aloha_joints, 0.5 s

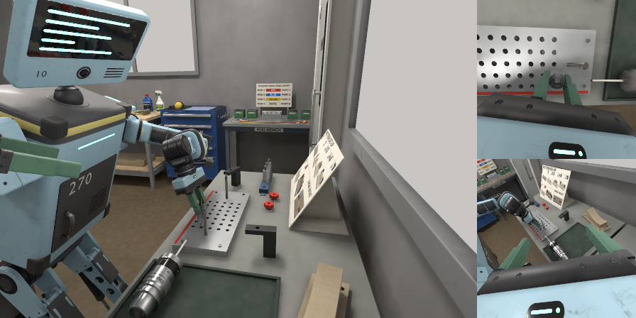R joints 35 63 47 128 -61 90 -6, 333 -353 389, 56 71 -43, 79 -62 1, 110. L joints 91 26 -75 122 -123 99 71, 427 48 92, 32 -10 -94, -31 -95 -1, 27. Torso joints 450. Base. Camera 641 -687 508, -11 94 -32, 99 11 -2
[1.583, 0.445, -1.317, 2.133, -2.140, 1.723, 1.235, 0.24, 0.617, 1.098, 0.814, 2.226, -1.071, 1.574, -0.100, 1.00, 0.450, 0.000, 0.000, 0.000]

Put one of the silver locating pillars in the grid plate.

[1.570, 0.449, -1.325, 2.135, -2.156, 1.714, 1.232, 0.00, 0.618, 1.099, 0.815, 2.226, -1.071, 1.574, -0.099, 1.00, 0.450, 0.000, 0.000, 0.000]
